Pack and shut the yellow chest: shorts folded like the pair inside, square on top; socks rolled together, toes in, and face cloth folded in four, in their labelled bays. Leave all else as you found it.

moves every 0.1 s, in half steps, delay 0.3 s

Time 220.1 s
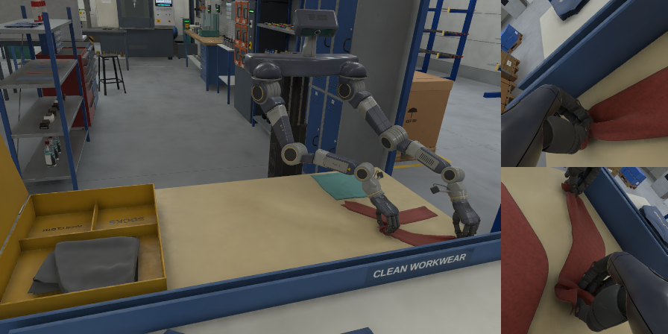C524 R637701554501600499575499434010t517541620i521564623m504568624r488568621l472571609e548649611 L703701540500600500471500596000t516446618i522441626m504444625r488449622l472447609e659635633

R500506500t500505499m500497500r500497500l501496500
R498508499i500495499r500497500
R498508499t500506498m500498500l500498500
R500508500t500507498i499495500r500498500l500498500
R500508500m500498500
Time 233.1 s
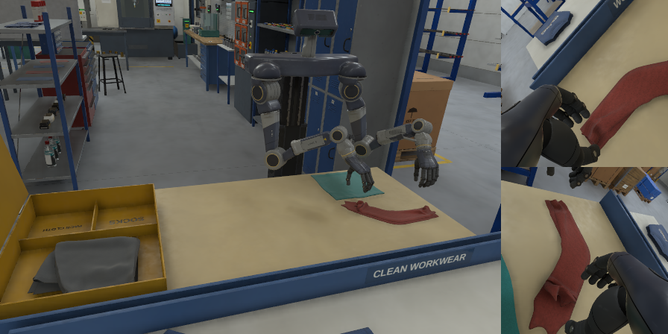C524 R620678596498600501584503445055t515512624i521581625m504582625r487582622l472583609e534662627 L682673598500600500498500600031t515476625i521430625m504430625r487430622l472427610e643662674

R532524485505500507500t500509500i500489500m500488500r500488500l500493500 L462534459500506500500t501488497i500508498m500505499
R526526488505502507500t500510500i500495500m500494500r500495500l500495500 L462538462500506500500t499504502i500500501m500502501
R521530491505502504500t500504500i500499500m500499500r500495500l501497500 L464540468498504499500t500494498i500503499m500502499
R514532493503500503500t500504499i500496499m500497499 L465540473498502499500t502483493i499509497m500506498
R508534497t500502500i500498500m500498500r500498500l500499500 L469542478t500505501i500499501m500501500
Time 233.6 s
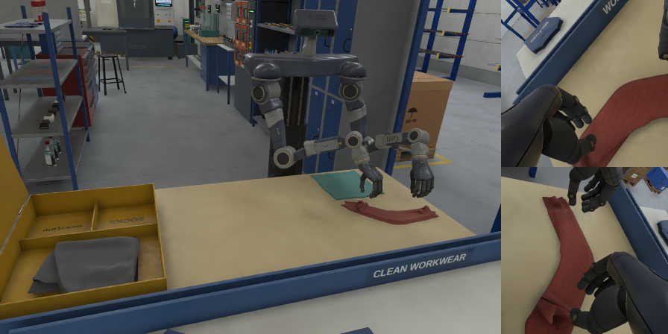C524 R630684590491599506583511445022t515526624i521563626m504563626r487564622l472566609e543657621 L673682585500600500504500600011t516463622i521439624m504435625r487436622l472434610e641663671

R505534497t500504499i500498499m500498499 L472546484
R503534497t501511497i500495499m500497499 L476542487
R500530500t500501500i500499500m500499500 L479536490
R499518502t500506499i500497500m500498500 L488522495
Rt499496502i500503501m500501501
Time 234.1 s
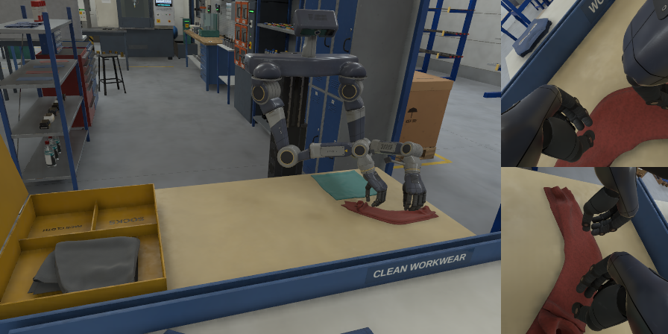C524 R633693589488599508582514445012t516533624i521560625m504560625r487561622l472563609e544656621 L665694579500600500505500600014t516467624i521438625m504437625r487436622l472434610e636664671

hold
hold
hold
Rt500499500 L499500502
hold
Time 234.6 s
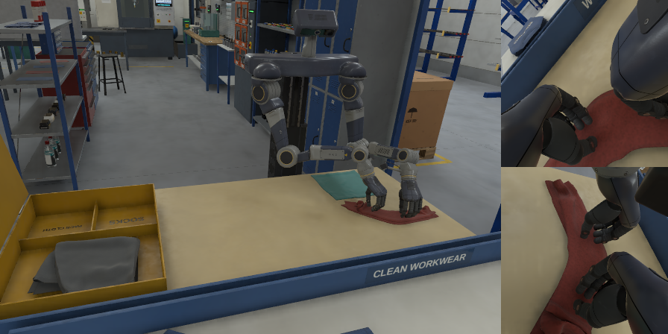C524 R634697589489599508582514445011t515534624i521560625m504560625r487561622l472563609e544657621 L663698578500600500505500600017t515469624i521437626m504437625r487436622l472434610e635665671

L497502500
L497502500
L497504503
hold
L499500502
L497500500
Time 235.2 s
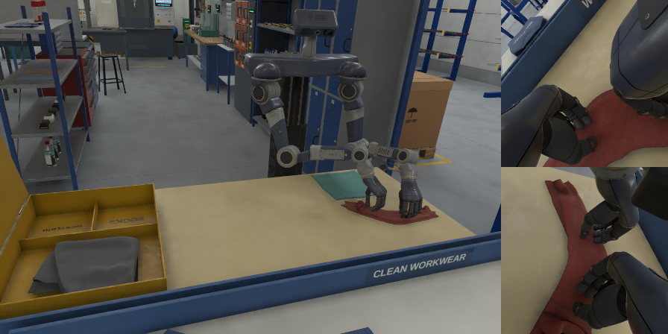C524 R633697589489599508582514445012t515533624i521560625m504560625r487561622l472563609e544657621 L663699577500600500505500600017t515469624i521437626m504437625r487436622l472434610e635665672

L497502500
hold
hold
L499500502
hold
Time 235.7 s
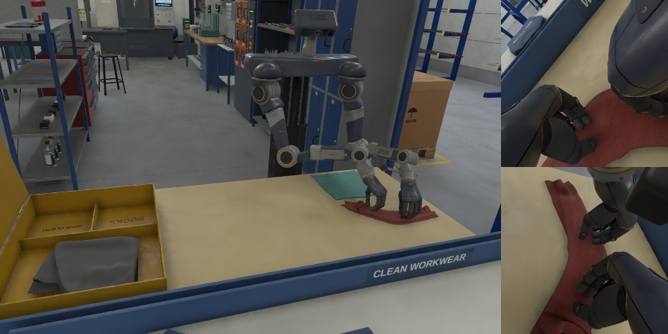C524 R633697589489599508582514445012t515533624i521560625m504560625r487561622l472563609e544657621 L663700578500600500505500600017t515469624i521437626m504437625r487436622l472434610e635665672

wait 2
R499504502
R499510502500502500500 L497500500
R496510502 L497502500i500499499
R496508502
R499506502
R499504502 Lm500499501
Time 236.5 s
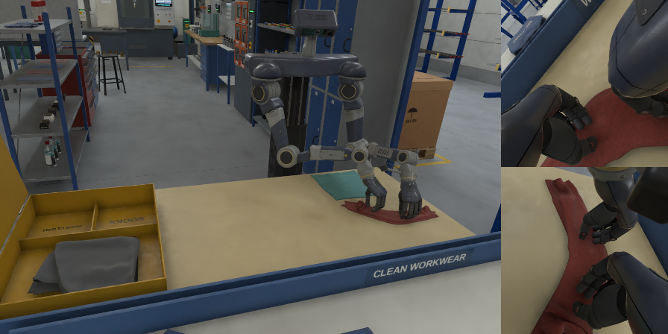C524 R633698589488599508582514444012t515533624i521560625m504560625r487561622l472563609e544657621 L663700578500600500505500600017t515470624i521437625m504437625r487436622l472434610e635665672

R495500503 L499502502t500499500i500497501r500502500l500502500
R490500505 Lt500494499i500501500m500501500r500504500l500504500
R488500508 Lt501489497i500503499m500502499r500504500
R486500509 Lt501489497i500504499m500503499r500503500l501503500
R484500510 Lt500495499i500502500m500502500
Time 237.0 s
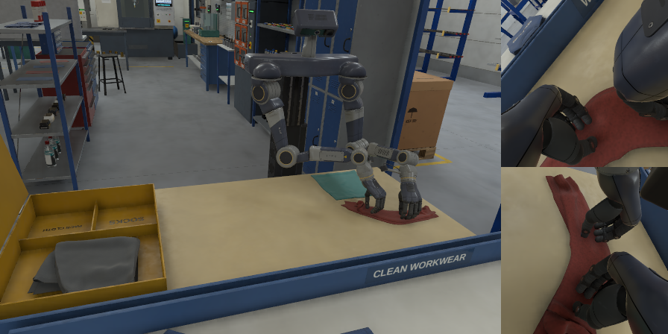C524 R633699589489599508582514444012t515533624i521560625m504560626r487561622l472563609e543658622 L663700578500600500505500600017t515469624i521436625m504438625r487437622l472436610e635665672

R482500511 Lt499501500r500501500
R484500512 Lt499504501i500499500r500502500l500501500
R485500511i500499500 L497502503t499504501i500499500l500502500
R485500508 Li500498501
R484500510m500501499 Lt500503501m500499500
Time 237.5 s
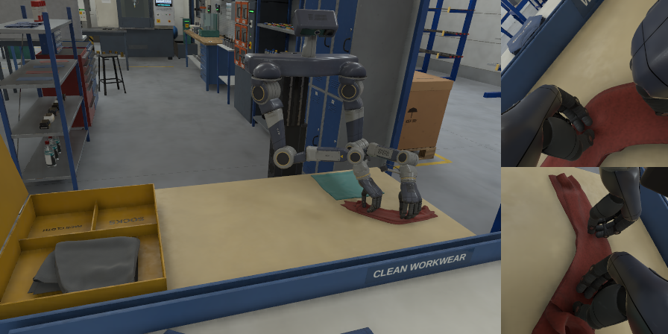C524 R629700591489599508582514444012t515534624i521561626m504560626r487561622l472563609e539660624 L663700577500600500505500600005t516461622i521440624m504440624r487441622l473439610e635665672

R482500511 Lm500499501
R482500511 Lt499503501
R481500513i500499499
R481500513
R481500513
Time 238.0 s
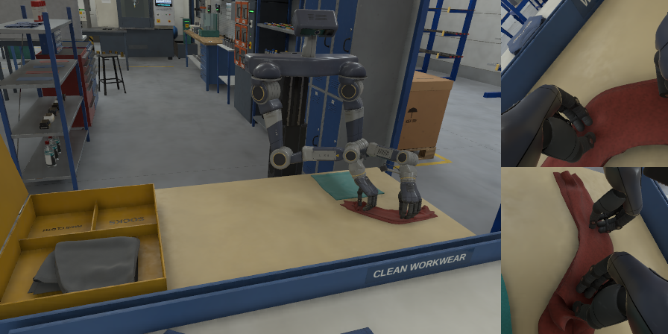C524 R626700594489599508582514444012t515534624i521560626m504561625r487561622l472563609e536662626 L663700578500600500505500600009t516464623i521439625m504440625r487443622l473441610e634665672

R480498514m500499501
R478500513t500499500 L499500502
R478500513
R480502514m500498500 L500502500
R480502514i499500500
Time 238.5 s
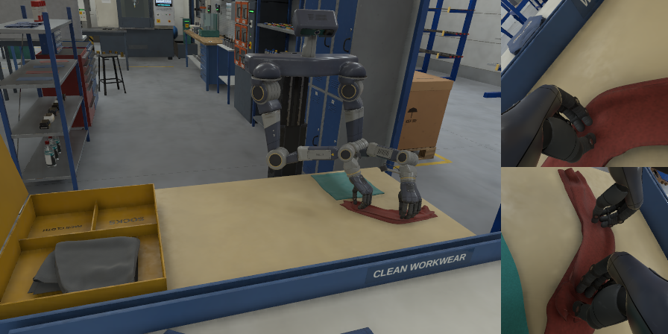C524 R621699597489599508582513444012t515534624i521560625m504561625r487561622l472563609e531664630 L663700578500600500505500600010t516465623i521439625m504440625r487443622l473441610e634665672

R481502513 L499502502
R482500511i500500501 Lr500501500
R482500511m501498499
R482500511
R482500511
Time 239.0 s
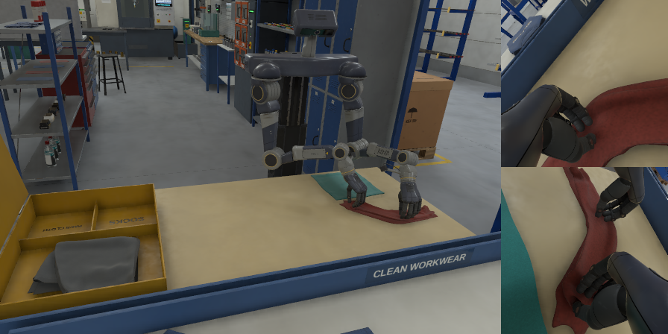C524 R616700601489599508582514444012t515533624i520560625m504560626r487561622l472563609e527665633 L663700578500600500505500600010t515465624i521439625m504440625r487443622l473441610e635665672

R485500511m500499499
R486500509
R488502508i500500499
R488502508
R491502508
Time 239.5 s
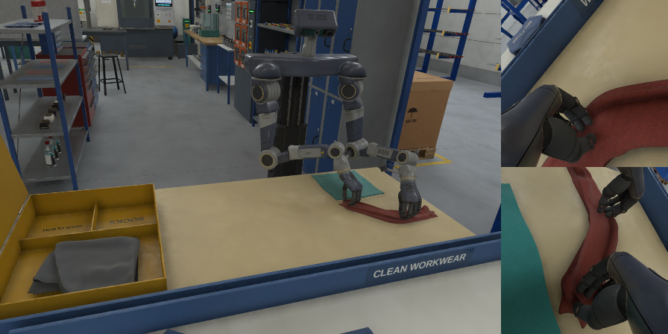C524 R612699603489599507582513444013t515533624i521561626m505560625r487561622l472563609e524666636 L663700578500600500505500600010t515465624i521439625m504440625r488444622l473441610e635665672

R492502506m499499500
R493500505i500499500
R495498503i500498500m499500500
R496498502498500499500
R496494502
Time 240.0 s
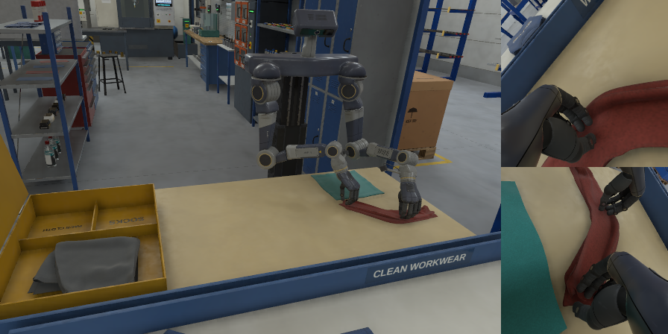C524 R610700605489599508582514444013t515533624i521561625m504559625r487561622l472563609e522666638 L663700578500600500505500600010t515465624i521439625m504440625r488444622l473441610e635665672

R496490502m501501501
R497488503500500497500
R499486502498500496500i500501500
R497484500
R496484502498500499500
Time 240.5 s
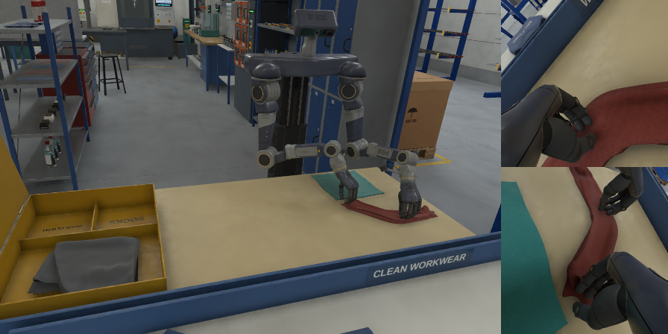C524 R609698605489599507582513444012t515533624i521560625m504560625r487561622l472563609e521667638 L663700578500600500505500600010t515465624i521439625m504440625r488444622l473441610e635665672

R497484503
R497484503498500499500
R499482502
R499484502498500499500
R499484502
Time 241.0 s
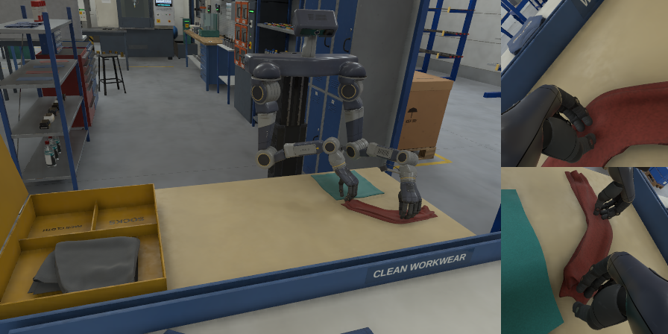C524 R609694606492599506582510444013t515533624i521561625m504560626r487561622l472563609e521667639 L663700578500600500505500600010t515465624i521439625m504440625r488444622l473441610e635665672

R497484503500500497500
R499484502
R497486500498500499500
R499486502
R499486502498500499500
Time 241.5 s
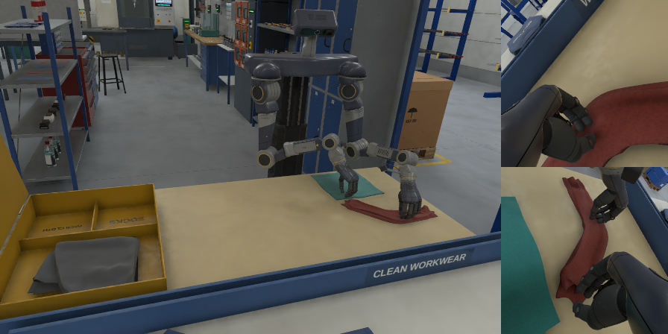C524 R609690606493600505582508444013t515533624i521561625m504560626r487561622l472563609e521667638 L663700578500600500505500600010t515465624i521439625m504440625r488444622l473441610e635665672

hold
hold
hold
hold
R504500498498498499500 L499484502
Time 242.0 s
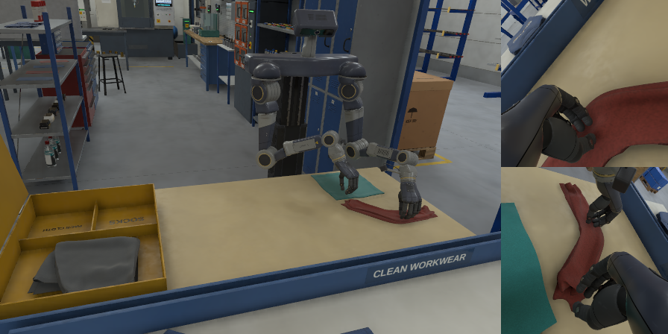C524 R608687606494600504582507444013t515533624i521561625m504560626r487561622l472563609e522666638 L663700578500600500505500600010t515465624i521439625m504440625r488444622l473441610e635665672

R510500495498498496500 L499464502t500502501i500498501r500499500
R512500492497498495500 L499454502t500506501i500495501m500495501r500494500l499495500
R514500491497498495500 L499450502500502500500t500513501i500488501m500487501r500484501l499489501
R514500491497498495500 L497450503500506500500t500517500i500485500m500483500r500481500l499484501
R514502491495498493500 L498450509500512500500t500514499i500488499m500487499r500488499l499483500
R514504491495498493500 L497450516500514500500i500494499r500491499l501490499
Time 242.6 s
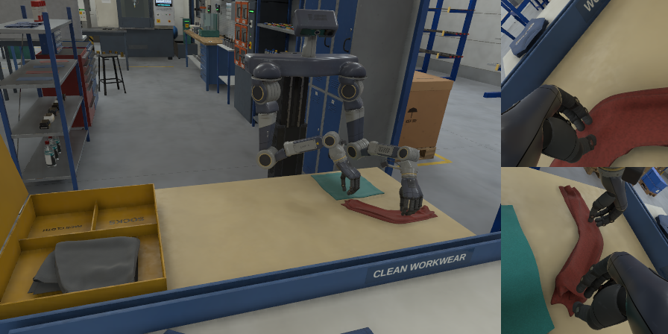C524 R611687604497600502583504445013t515533624i521561625m504560626r487561622l472563609e522666637 L663693578500600500506500600019t515469625i521435626m504437626r487440622l472438610e637664670

R514504491497498492500 L497450521500516500500t500503500l501494499
R514506491497498492500 L495450530500516500500
R512506492495498493500 L494450540500516500500
R511506494494498492500 L494452550500516500500
R509508492494498492500 L494454556502516501500
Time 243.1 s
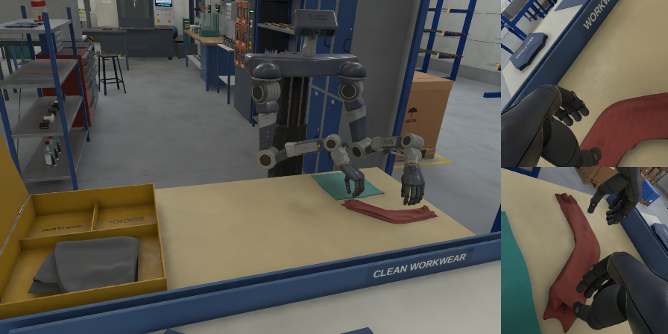C524 R616688601503600499584497447013t515533624i521561625m504560626r487561622l472563609e522666637 L663680581500600500518500598050t515486624i521421625m504421625r487421621l472419610e642662669

R509510492495498493500 L492458562502516501500
R508512494498498493500 L490462566500516500500
R507514495498500493500 L491468569502516501500
R507516495497500495500 L491472572502514501500e501500520
R505520497495500496500 L492474570502512501500e497502521
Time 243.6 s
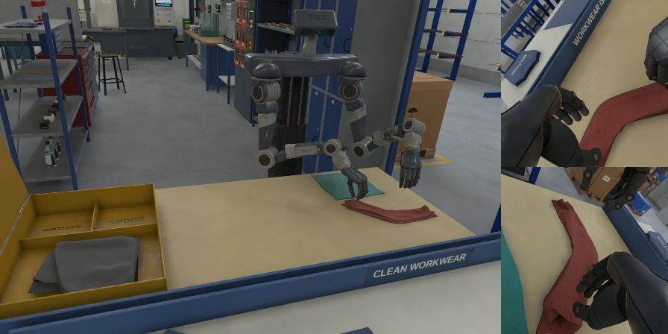C524 R620691598509599494585489449013t515533624i521561625m504560626r487561622l472563609e521666638 L661667596500600499532500595050t515486624i521421625m504421625r487420621l472418610e642663672

R504520498497500495500 L492480567502512501500
R503518500 L492484564500512500500e494502519
R501516498497500497500 L493488557500510500500e504498535
L494492534e509494529
hold
